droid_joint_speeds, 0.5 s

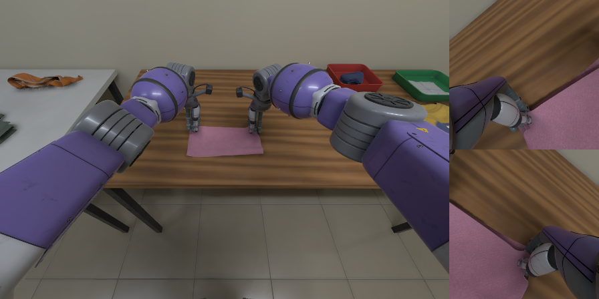R joints 102 13 -87 41 75 -68 30, 638 -108 23, -43 0 -90, 90 0 -43, 0, tips 22 55 120, 21 68 125, 6 45 122, -11 49 119. L joints 94 2 -43 24 36 -74 16, 656 112 23, -43 0 -90, -90 -1 43, 0, tips 17 -45 125, 22 -53 127, 4 -45 125, -11 -42 119. Torso joints 412. Base. Head 0 52. Camera 168 0 506, 62 0 -78, 0 -100 0

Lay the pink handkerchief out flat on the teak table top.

[-0.02, 0.30, -0.10, 0.66, -0.42, 0.27, 0.54, 0.79, -0.013, -0.101, 0.041, 0.002, 0.032, 0.015, -0.002, 0.049, 0.012, -0.001, 0.024, 0.004, -0.37, 0.31, -0.04, 0.93, -0.19, 0.02, 0.37, 0.91, -0.012, 0.097, 0.045, 0.006, -0.061, 0.025, -0.003, -0.046, 0.014, -0.002, -0.029, 0.004, 0.000, 0.000, 0.000, 0.000, 0.00, 0.00]
